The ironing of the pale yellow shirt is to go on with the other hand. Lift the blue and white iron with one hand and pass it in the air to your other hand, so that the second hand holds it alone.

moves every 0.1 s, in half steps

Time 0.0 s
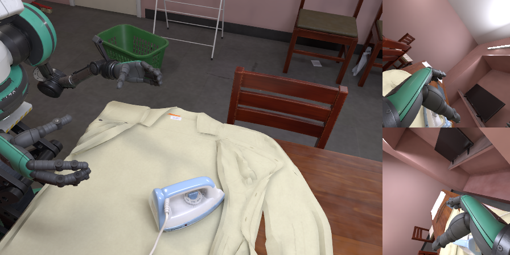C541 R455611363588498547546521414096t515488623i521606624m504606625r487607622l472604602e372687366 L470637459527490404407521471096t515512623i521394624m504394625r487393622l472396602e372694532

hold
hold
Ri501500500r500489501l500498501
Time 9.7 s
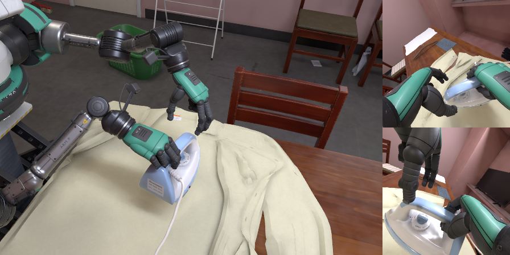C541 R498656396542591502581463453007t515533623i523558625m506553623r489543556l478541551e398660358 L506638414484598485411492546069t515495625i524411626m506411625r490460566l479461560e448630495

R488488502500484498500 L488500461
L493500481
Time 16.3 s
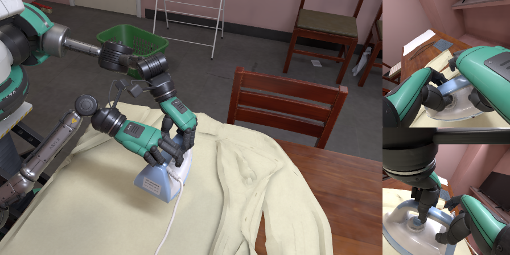C541 R493650393543590504583463458069t515505624i523589625m506589625r490540567l478539560e395659354 L500654405489597481410498544011t514469624i523440625m505448624r490457556l478458551e447640495

R447438438 Lt501481494
R451450425
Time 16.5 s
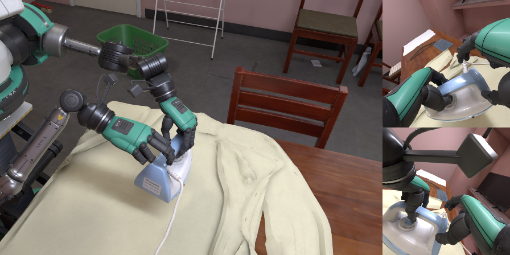C541 R488644387543590504582463457070t515505624i523589625m506589625r490540566l478539560e392656349 L500654405488597481410498544011t514470624i523440625m505448625r490457556l478458551e447640495

R456466414
R461476411498500500500 Lt502481494
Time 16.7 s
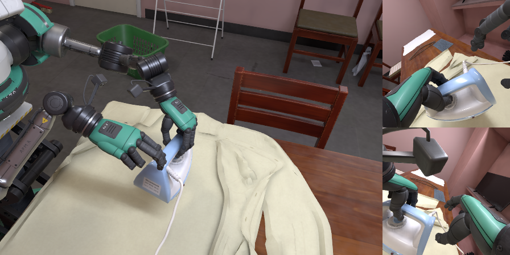C541 R484640379543590504582463457070t515505624i523589625m506589625r490540566l478539560e388655344 L500654405488597481410498544011t514470624i523440625m505448625r490457556l478458551e447640495

R470486424
R479490445
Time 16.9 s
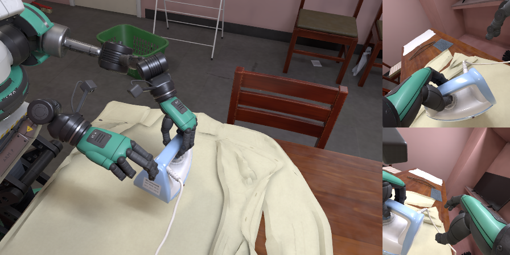C541 R481639370543590503582463458070t515505624i523589625m506589625r490540566l478539560e382654340 L500654405488597481410498544011t514470624i523440625m505448625r490457556l478458551e447640495

R489496469
hold
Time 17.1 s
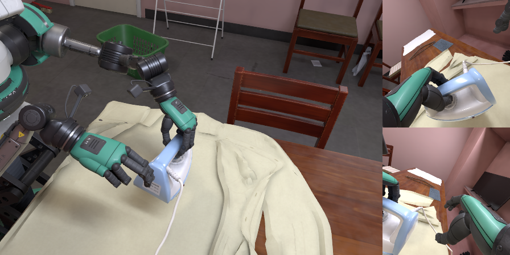C541 R480638367543590503583463458070t515505624i523589625m506589625r490540566l478539560e380654338 L500654405488597481410498544011t514470624i523440625m505448625r490457556l478458551e447640495

hold
hold
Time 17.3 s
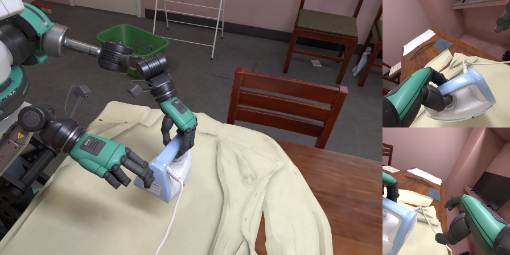C541 R480638366543590503583463458070t515505624i523589625m506589625r490540566l478539560e380654338 L500654405488597481410498544011t514470624i523440625m505448625r490457556l478458551e447640495

hold
hold
R496500503e495496495
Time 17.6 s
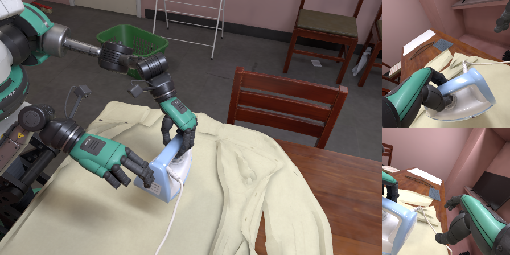C541 R480638366543590503583463458070t515505624i523589625m506589625r490540566l478539560e380654338 L500654405488597481410498544011t514470624i523440625m505448625r490457556l478458551e447640495

R496502503
hold
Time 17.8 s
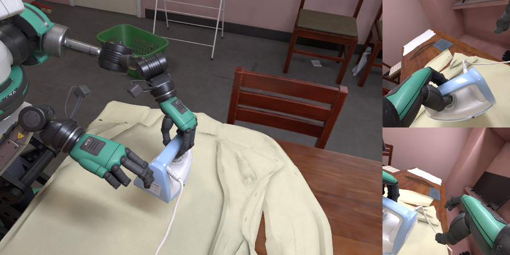C541 R480639367543590503583463458070t515505624i523589625m506589625r490540566l478539560e379654338 L500654405488597481410498544011t514470624i523440625m505448625r490457556l478458551e447640495

hold
hold
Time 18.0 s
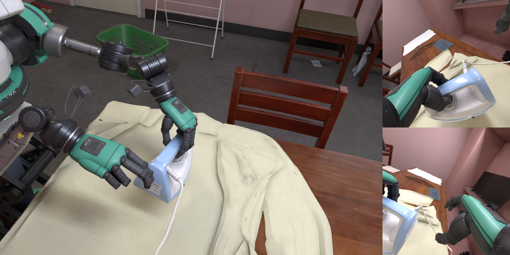C541 R480639367543590503583463458070t515505624i523589625m506589625r490540566l478539560e379654338 L500654405488597481410498544011t514470624i523440625m505448625r490457556l478458551e447640495

hold
hold
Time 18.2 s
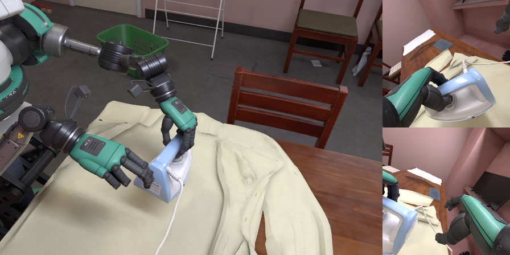C541 R480639367543590503583463458070t515505624i523589625m506589625r490540566l478539560e379654338 L500654405488597481410498544011t514470624i523440625m505448625r490457556l478458551e447640495

hold
hold
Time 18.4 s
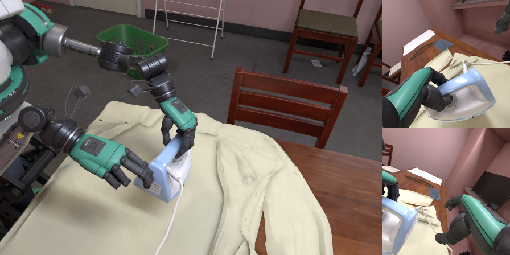C541 R480639367543590503583463458070t515505624i523589625m506589625r490540566l478539560e379654338 L500654405488597481410498544011t514470624i523440625m505448625r490457556l478458551e447640495

Lm500504498
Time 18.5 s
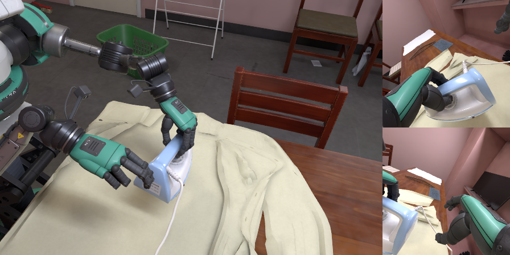C541 R480639367542590503583463458070t515505624i523589625m506589625r490540566l478539560e379654338 L500654405488597481410498544011t514470624i523440625m505448625r490457556l478458551e447640495

hold
hold
hold
hold
hold
hold
hold
hold
hold
hold
hold
hold
hold
hold
hold
hold
hold
hold
hold
hold
hold
hold
hold
hold
hold
hold
hold
hold
hold
hold
hold
hold
hold
hold
hold
hold
hold
Lt503482494i499512495m500503498
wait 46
Lt504482494i498512495m500503499
hold
hold
hold
hold
hold
hold
hold
hold
hold
hold
hold
hold
hold
Lt502483495
hold
hold
hold
hold
hold
hold
hold
hold
hold
hold
hold
hold
hold
hold
hold
hold
hold
hold
hold
hold
hold
hold
hold
hold
hold
hold
hold
hold
hold
hold
hold
hold
hold
hold
hold
hold
hold
hold
hold
hold
hold
hold
hold
hold
Li498512496m500504498
done
